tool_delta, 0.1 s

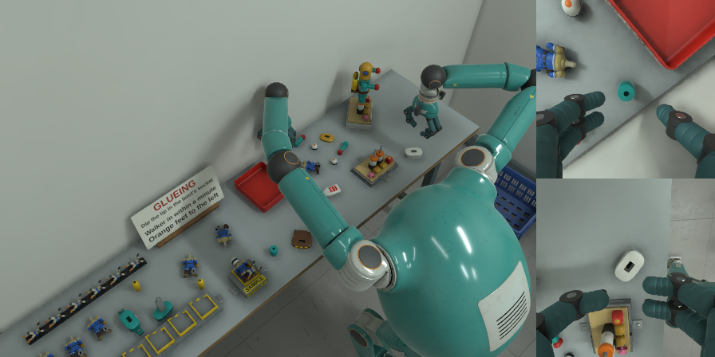R 458 1354 1217, 1 100 0, 65 -1 -76, 29, tips 0 -24 130, 12 23 131, -12 22 130. L -11 1390 1198, 0 100 1, -100 0 6, 52, tips 0 40 146, 12 -28 147, -12 -29 147. Base. Camera 1475, -3 80 60, 100 3 0

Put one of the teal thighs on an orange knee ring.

R500499500500500500501t500499500i500500500m500500500 L499502500500500500488t500489500i500502500m500504500 B500500500
